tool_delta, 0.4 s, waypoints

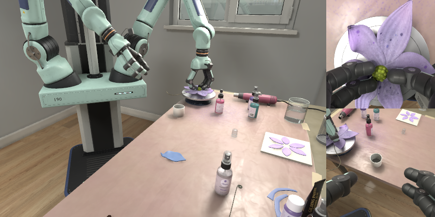R -82 218 877, 69 72 -9, -12 0 -99, 79, tips 0 -52 176, 15 50 178, -15 50 178. L 196 365 1066, 0 100 0, -88 0 -48, 16, tips 0 22 159, 15 -17 161, -15 -17 161. Camera 1180, 0 41 91, 100 -1 0

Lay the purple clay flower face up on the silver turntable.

R500500500500500500501t500500500i500500500m500501500 L500500493500500500509t500505500i500494500m500493500
